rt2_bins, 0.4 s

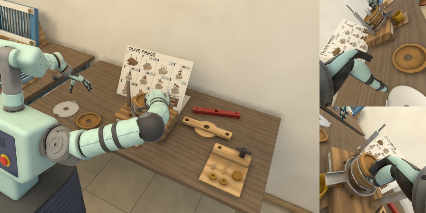R 541 -290 938, 19 17 -97, 74 62 25, 3, tips 13 33 103, 19 49 104, 4 48 104. L 500 100 920, -1 0 -100, -64 77 1, 81, tips 12 10 103, 19 -89 104, 5 -89 106. Base. Camera -311 -760 1720, 71 34 -62, 46 -88 5

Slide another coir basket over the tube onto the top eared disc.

0 128 128 128 128 128 128 241 127 113 134 129 136 131 128 138 133 125 126 140 126 125 113 69 128 115 130 128 139 128 128 138 127 128 128 128
